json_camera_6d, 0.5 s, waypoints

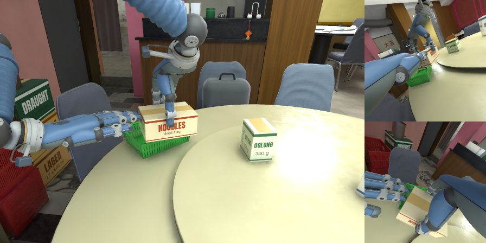R -63 -35 808, -5 91 42, -33 -41 85, 122, tips 25 5 198, 36 153 201, 7 153 199, -22 153 193. L -237 118 739, 37 68 63, -54 71 -45, 47, tips 92 -165 119, 47 -231 152, 8 -245 162, -31 -231 155. Camera 515, 0 -90 -44
{"right": {"position": [-0.063, -0.035, 0.808], "rotation": [-0.944, 0.090, -0.317, -0.326, -0.411, 0.851], "gripper": 0.122, "thumb": [0.025, 0.005, 0.198], "index": [0.036, 0.153, 0.201], "middle": [0.007, 0.153, 0.199], "ring": [-0.022, 0.153, 0.193]}, "left": {"position": [-0.237, 0.118, 0.739], "rotation": [0.753, 0.175, -0.634, -0.541, 0.714, -0.445], "gripper": 0.047, "thumb": [0.092, -0.165, 0.119], "index": [0.047, -0.231, 0.152], "middle": [0.008, -0.245, 0.162], "ring": [-0.031, -0.231, 0.155]}}

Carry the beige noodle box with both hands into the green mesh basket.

{"right": {"position": [-0.099, -0.062, 0.875], "rotation": [-0.815, 0.213, -0.538, -0.577, -0.370, 0.728], "gripper": 0.107, "thumb": [0.027, 0.026, 0.198], "index": [0.037, 0.147, 0.202], "middle": [0.007, 0.144, 0.199], "ring": [-0.022, 0.148, 0.194]}, "left": {"position": [-0.237, 0.111, 0.772], "rotation": [0.859, 0.133, -0.494, -0.416, 0.744, -0.523], "gripper": 0.045, "thumb": [0.092, -0.166, 0.119], "index": [0.049, -0.227, 0.156], "middle": [0.008, -0.245, 0.163], "ring": [-0.031, -0.231, 0.155]}}
